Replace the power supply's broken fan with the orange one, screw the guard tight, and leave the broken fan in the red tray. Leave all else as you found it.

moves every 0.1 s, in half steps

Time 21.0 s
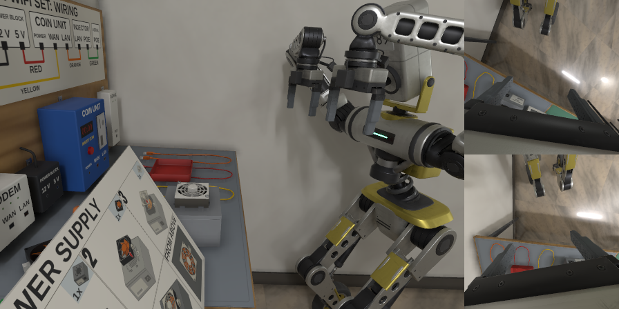C519 R558543480500600500537500407110e567501551 L568537411500600500537500407110e632497379

hold
R500496500 L500496500
R500484500e500484500 L500484500e500484500
R500468500e500466500 L500468500e500466500
R500456500e500456500 L502456501e500456500
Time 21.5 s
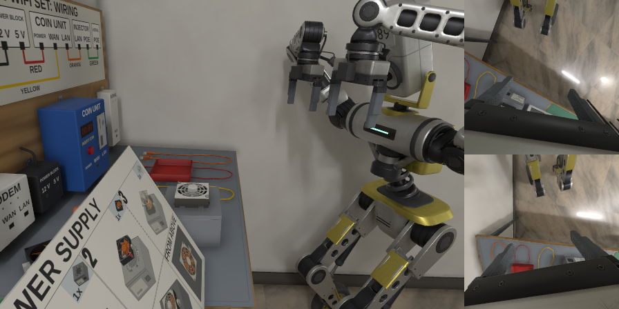C519 R558538480500600500537500407110e567497551 L568532411500600500537500407110e632494379

R500448500e501456498 L500448500e499456502
R500448500e501456498 L500448500e499456502
R500454500e500456500 L500454500e499456502
R500456500e500456500 L500456500e500456500
R500456500e500456500 L500456500e500456500
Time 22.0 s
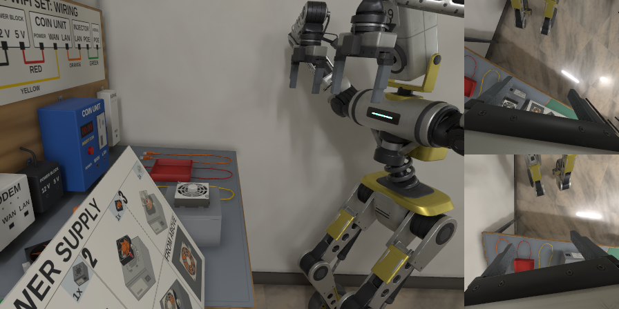C519 R558525480500600500537500407110e567486551 L568519411500600500537500407110e632482379

R500458500e500458500 L500458500e500456500
R500460500e500458500 L500460500e500458500
R500462500e500458500 L500460500e500458500
R500468500e499460502 L500466500e500460497
R500480500e498470503 L500482500e501470496
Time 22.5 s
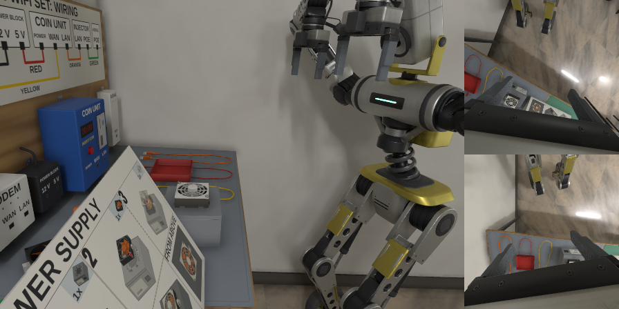C519 R558516480500600500537500407110e567474551 L568509411500600500537500407110e632471379

hold
hold
hold
hold
hold
L500498500 B500500504
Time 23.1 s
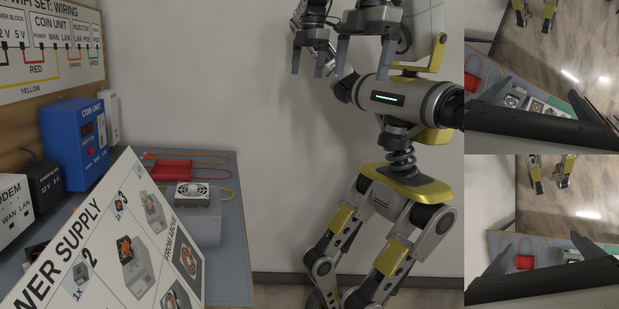C519 R558515480500600500537500407110e567473551 L568509411500600500537500407110e632469379

B500500514
B500500530
R501500498 L501500498 B500500545
B500500558
R501500498 L501500498 B500500566
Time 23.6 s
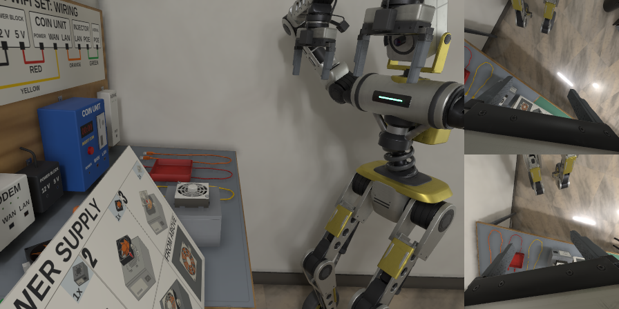C519 R559515468500600500551500414110e558473541 L579509400500600500551500414110e644469378

B500500571
L501500498 B500500571
B500500568
B500500562
B500500552
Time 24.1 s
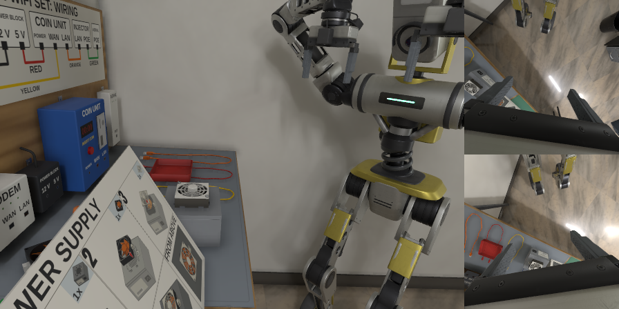C519 R564515447500600500570500429110e545473517 L601509386500600500570501429110e669469381

B500500538
L499498502 B500500522
hold
R499500502 L496500502
hold
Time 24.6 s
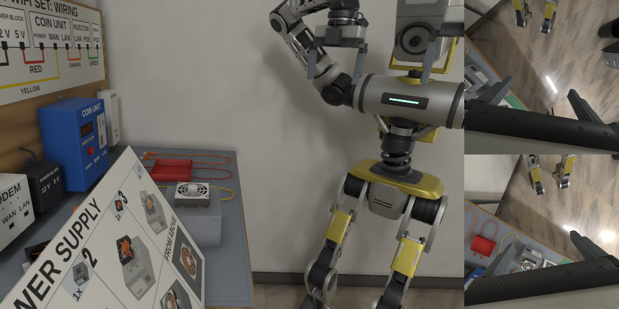C519 R566515443500600500574500433110e543473510 L605509384500600500574500433110e676469384

hold
hold
hold
B500500507
B500500522
R501500498 B500500540
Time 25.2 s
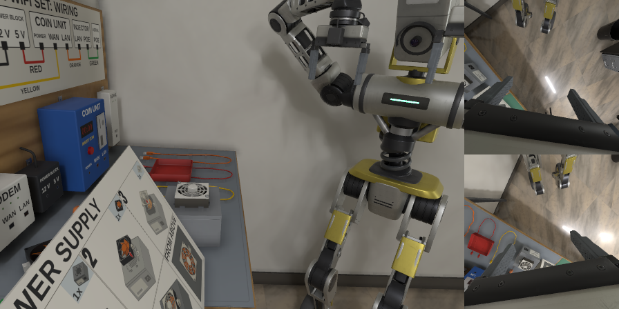C519 R567515440500600500577500436110e542473507 L609509383500600500577500436110e679469384

B500500555
L503500500 B500500563
R501500498 L503500500 B500500565
B500500560
R500500500 B500500550
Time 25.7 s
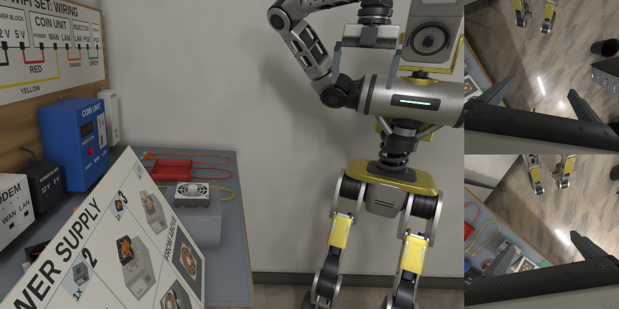C519 R578515423500600500589500454110e538473484 L631509377499600500589501454110e698469394

B500500534
B500500515
R498500503 L497500500 B504500498
B512500486
B522499477
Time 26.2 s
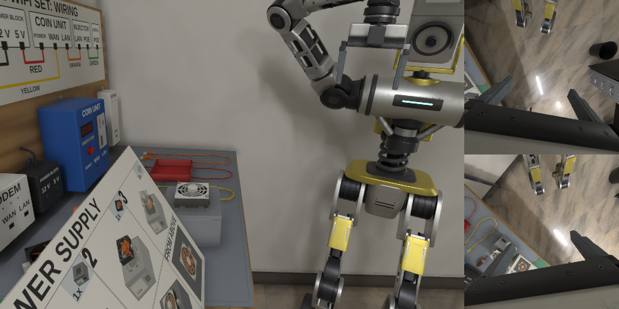C519 R578515420500600499590500456110e537473478 L632509375499600500590501456110e701469395

L495502497 B531499467
B540499458
B547498450
B554497444
B560497438
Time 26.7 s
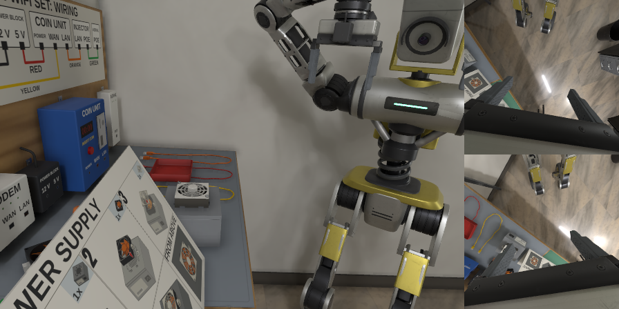C519 R557515412500600500581500441110e527473476 L602509358500600500581500441110e676469368

R497500500 B565496432
R497500500 L498500499 B568495428
B570495426
B570495425
B570495426
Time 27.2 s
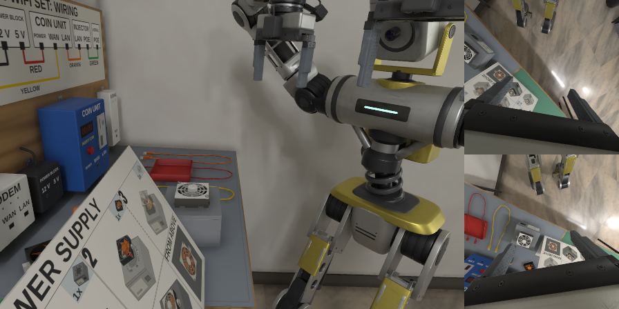C519 R522515406500600500562500422110e512473476 L551509342500600500562500422110e627469333

B568495428
L499500502 B566496431
B561497435
B556497441
B549497448
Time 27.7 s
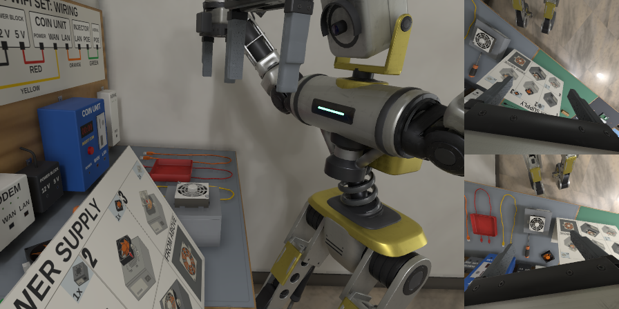C519 R491515409500600500542500409110e497473480 L504509340500600500542500409110e573469313

R502500501 B542498455
B534499464
B525500474
B515500484
R503498500 L506498499 B506500492
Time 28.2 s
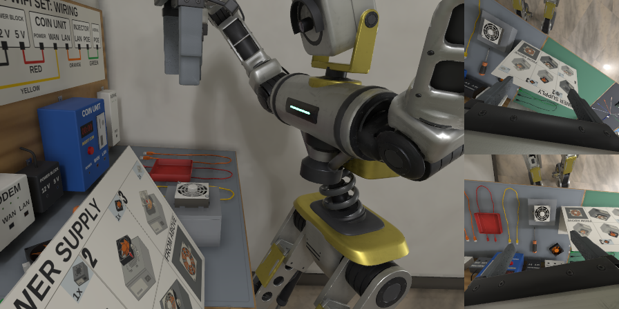C519 R478515413500600500532500405110e491473483 L484509343500600500532500405110e546469308

L506498499 B501500489
B499500474
L499500502 B500500456
B501500443
L498500503 B501500436
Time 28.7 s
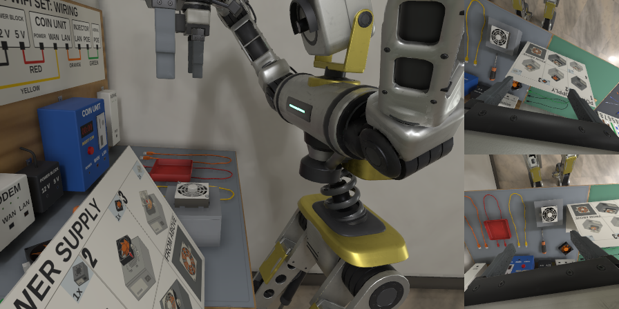C519 R480515425500600500518500402110e500473491 L476509355500600500518500402110e535469310

B500500435
R502500501 B500500440
B500500451
B500500468
B500500486
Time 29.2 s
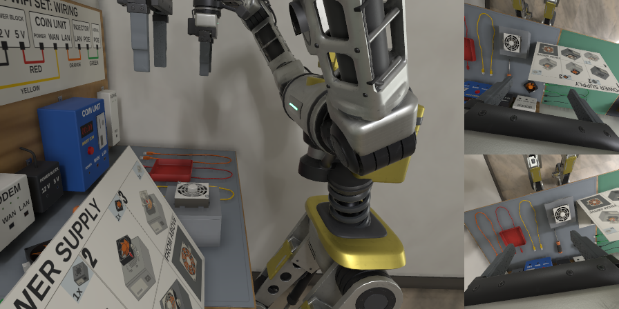C519 R485515440500600500501500400110e518473502 L469509371500600500501500400110e517469318

R500500497 L501500496
hold
hold
hold
hold
R483516496500522500497
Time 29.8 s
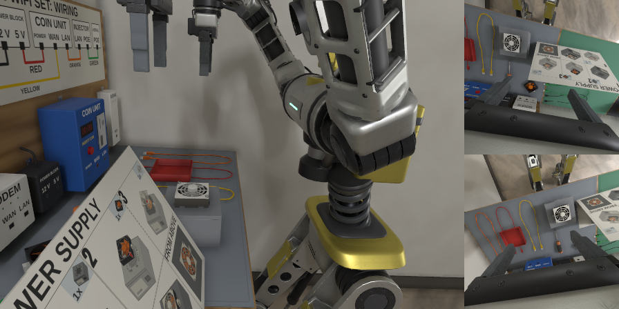C519 R485515439500600500501500400110e518473502 L469509370500600500501500400110e516469318

R467534491500546500493
R449552486500566500500e481492474
R440560481500578500495e478490465
R437564482500586500500e473492459
R434566482500588500495e464502462
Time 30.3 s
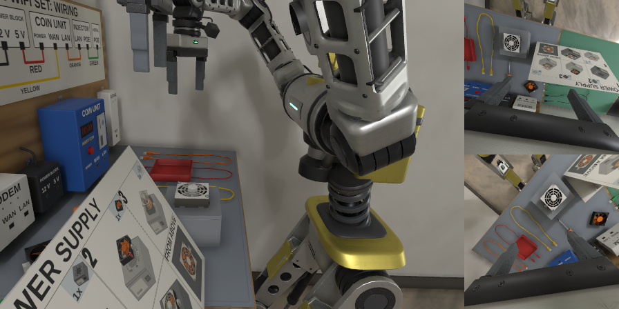C519 R472528435501600500444501417098e513471495 L469509370500600500501500400110e516469318

R434566482500588503500e459508461
R434566482500586503495e451520465
R435564481499586502500e447528467
R435564481499588502496e446534469
R435566481499588502500e446542469
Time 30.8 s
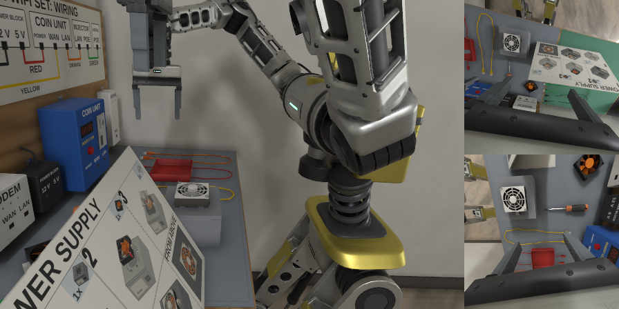C519 R455546431500600500401500483084e500477485 L469509371500600500501500400110e516469318

R437566482500586500495e447546467
R437566482500586500500e450550467
R434564482500588503495e452552463
R435564481500588503500e456554461
R435566481499586502495e459558458
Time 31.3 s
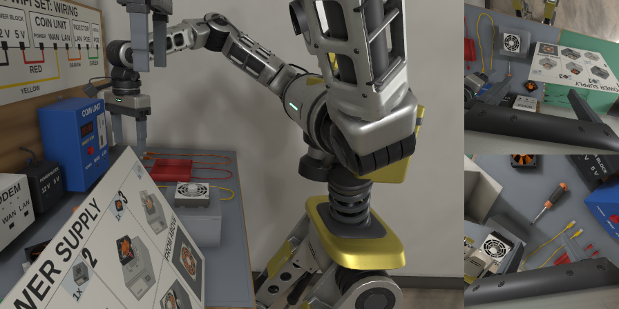C519 R438563426501600500419500559074e487490475 L469509370500600500501500400110e516469318

R435566481499586502500e463562456
R436566483502586501496e465570453
R438564483502582501500e471570447
R446566483499574502500e477574454
R464566489499550502500e483566468
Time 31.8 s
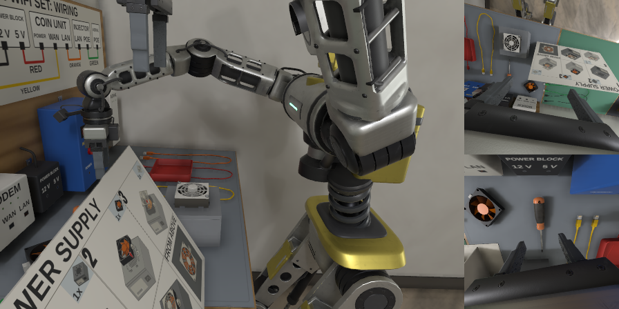C519 R422581421501600500481500598065e478509462 L469509370500600500501500400110e516469318

R483562496499524502500
R494538498
R498514499
hold
hold
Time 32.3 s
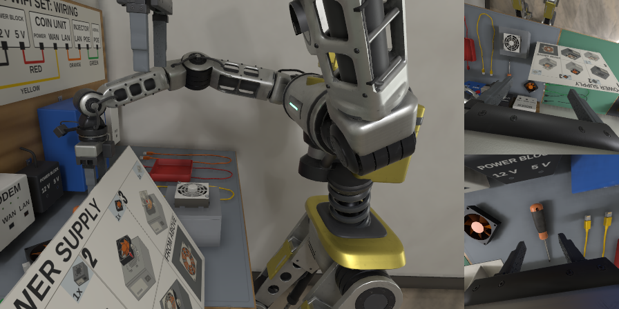C519 R420589420500600500492500600065e477516460 L469509370500600500501500400110e516469318

R506538502500500500491
R510574503
R510590503
R503576500e498552496
R501554498e499544492
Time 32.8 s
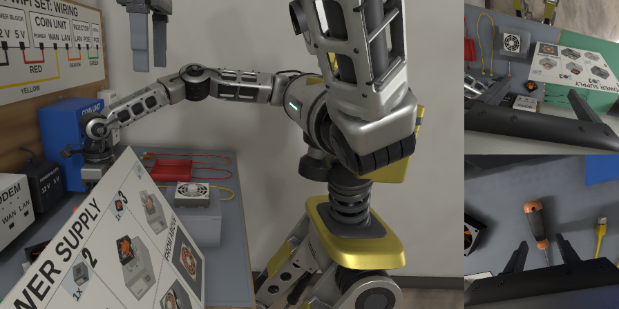C519 R421606421500600500492500600056e476525460 L469509370500600500501500400110e516469318

R501532498500500500460e501524496
R500512500502500501460e501508498
R499504502502500501471
R502504501500500500500
R502502501
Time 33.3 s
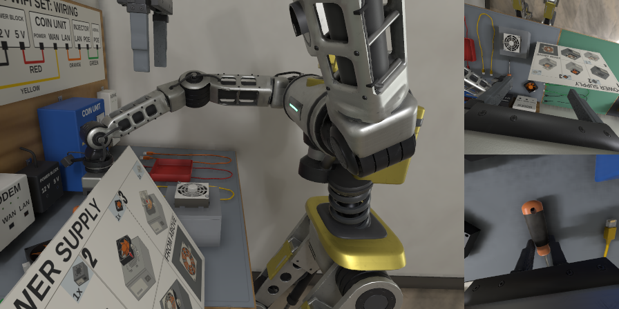C519 R421609420500600500492500600028e476528459 L469509370500600500501500400110e516469318

R502484501
R500466500
R497452500
R500454500
R502470501
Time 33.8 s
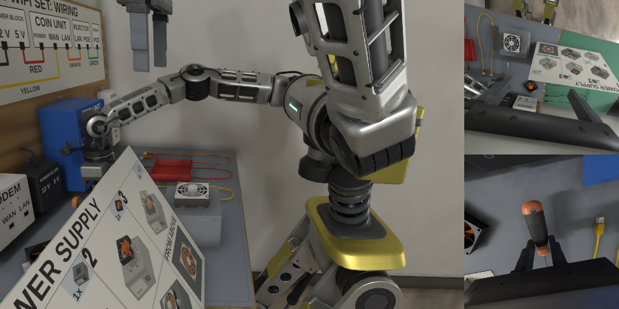C519 R421601421500600500492500600028e476523461 L469509370500600500501500400110e516469318

hold
hold
hold
R514474498500480503500
R528446498498458506500
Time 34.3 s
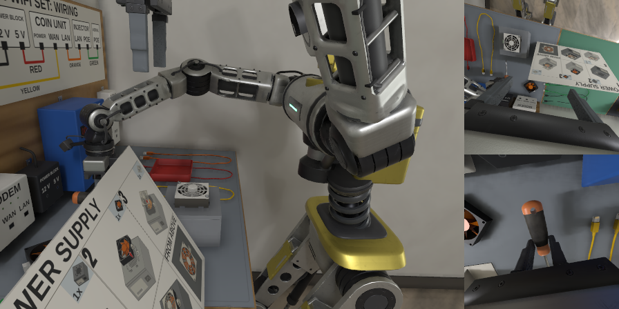C519 R423596420498600500482500598028e476520463 L469509370500600500501500400110e516469318

R542418500496440509500
R553406501496428509500 L497502508500500500483
R556402498496424509500 L480512545
R552408496491428509500 L462522584500500500478e456492572
R545422495481438516500 L453528607e448494593
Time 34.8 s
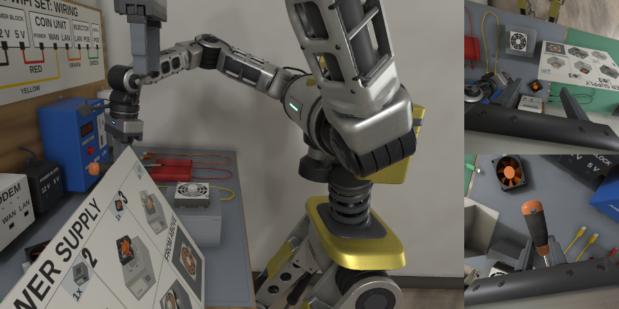C519 R436572420491599490427500569028e482503480 L463512382500600500501500400076e511469326

R537436492468446524500 L451528610499500502484e448504600
R531446488453454531500 L452528608e450518604
R528450485442460532500 L455526601e457524602
R526454484436464531500 L472518566
R527456483433466525500 L490506525
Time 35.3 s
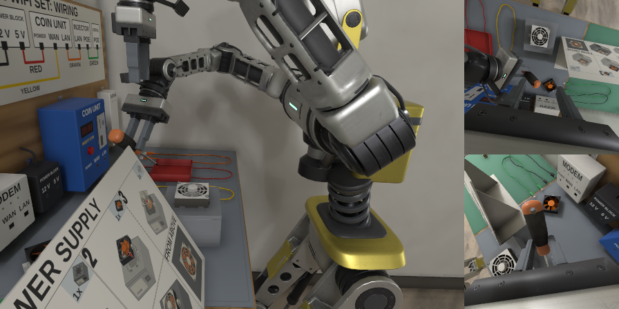C519 R445559416478577441406500535028e495507507 L454518405500600499501499400060e500473350

R528458481432468520500
R526460484430472519500
R523460485430474516500
R522462484432474513500
R520468480445478508500
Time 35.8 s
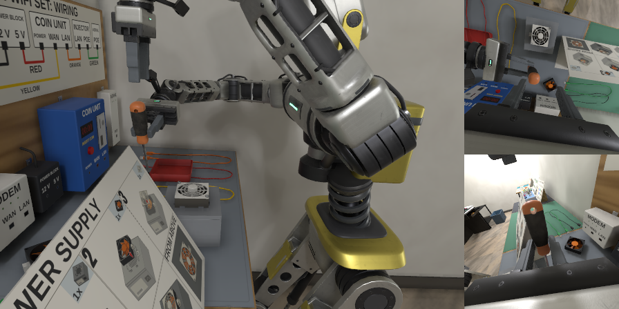C519 R451548412490525404401500511028e504534519 L454518405500600500501500400060e500473350

R517474473462480502500
R512482459473482500500
R507488453480486500500
R503496468488494499500
R501498488
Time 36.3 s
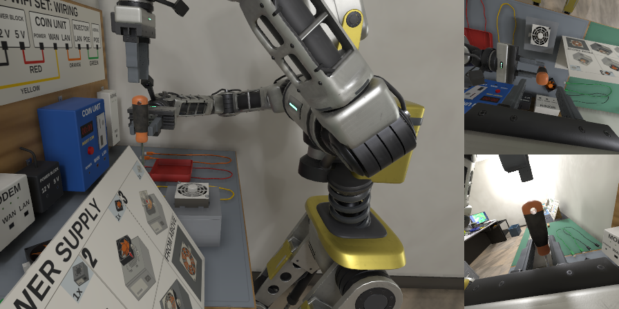C519 R454545403501506400400500499028e500547513 L453518405500600500501500400060e500473350

hold
hold
L500538500500500500494
L500574500500500500490
L500588497
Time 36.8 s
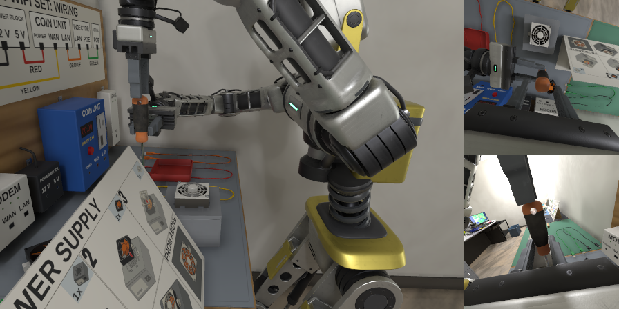C519 R454545403501506400400500499028e500547513 L454528405500600500501500400050e498474348

L500580497e485514490
L500560500e491510496
L502536501e494506498
L500516500
L500506500500500500460
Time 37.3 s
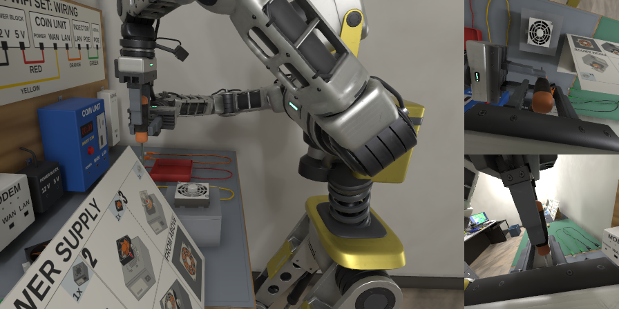C519 R454544403501507400400500499028e500547513 L454539405500600500501500400045e496477346

L500500500500500500460
L502500501500500500470
hold
hold
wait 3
R500500500500500500531
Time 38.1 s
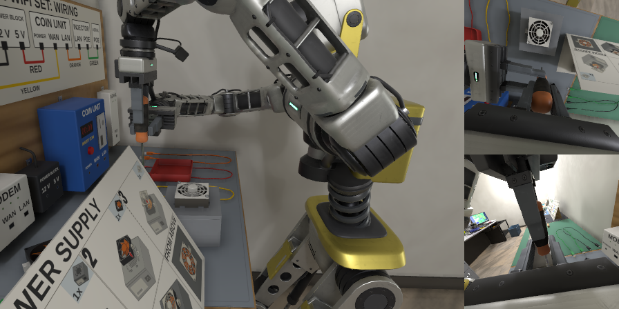C519 R454544403501506400400500499031e500547513 L454539404500600500501500400029e496477346

hold
hold
hold
R500500517
R499498546
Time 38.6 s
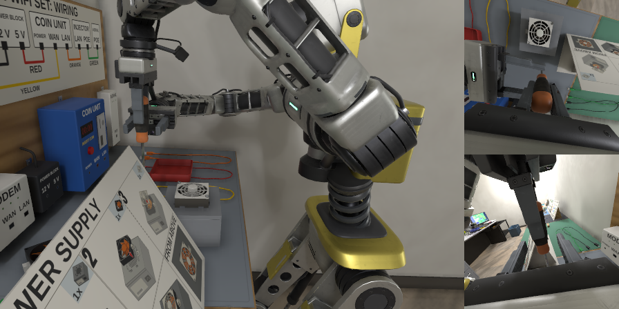C519 R454544406500506400400500500059e501547513 L454540405500600500501500400029e496477346

R499496570e534486534
R500496579
R500494579
R500494579500498500500
R499496560
